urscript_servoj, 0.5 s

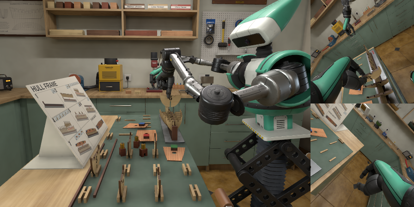R joints 127 78 -109 88 100 -63 -9, 547 -439 173, 0 0 -100, 96 28 0, 5, tips 15 33 124, 16 61 125, 6 43 74, -10 40 66, -22 39 60. L joints 79 26 -54 103 83 -80 -5, 458 -42 177, -1 -5 -100, -27 96 -5, 0, tips 15 -39 124, 16 -53 125, 7 -45 62, -10 -42 56, -22 -42 51. Torso joints 241. Base. Camera 442 970 335, 8 -98 -19, -100 -8 1
servoj([2.2081, 1.3692, -1.9107, 1.5314, 1.7510, -1.0940, -0.1504]) # right
rq_move(243) # right
set_thumb([0.015, 0.033, 0.124]) # right
set_index([0.016, 0.061, 0.125]) # right
set_middle([0.006, 0.043, 0.074]) # right
set_ring([-0.010, 0.040, 0.066]) # right
set_little([-0.022, 0.039, 0.060]) # right
servoj([1.3740, 0.4591, -0.9391, 1.7934, 1.4512, -1.4010, -0.0870]) # left
rq_move(255) # left
set_thumb([0.015, -0.039, 0.124]) # left
set_index([0.016, -0.053, 0.125]) # left
set_middle([0.007, -0.045, 0.062]) # left
set_ring([-0.010, -0.042, 0.056]) # left
set_little([-0.022, -0.042, 0.051]) # left
set_torso([0.241])
set_base([0.000, 0.000, 0.0000])

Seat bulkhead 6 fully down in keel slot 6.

servoj([2.2063, 1.3693, -1.9114, 1.5303, 1.7529, -1.0922, -0.1520]) # right
rq_move(242) # right
set_thumb([0.015, 0.032, 0.124]) # right
set_index([0.015, 0.061, 0.125]) # right
set_middle([0.006, 0.044, 0.074]) # right
set_little([-0.021, 0.039, 0.060]) # right
servoj([1.3820, 0.3848, -0.9807, 1.7013, 1.4712, -1.3632, -0.1901]) # left
set_thumb([0.016, -0.051, 0.120]) # left
set_index([0.018, -0.041, 0.120]) # left
set_middle([0.006, -0.045, 0.062]) # left
set_ring([-0.011, -0.042, 0.056]) # left
set_little([-0.021, -0.041, 0.051]) # left
set_base([0.000, 0.000, 0.0002])
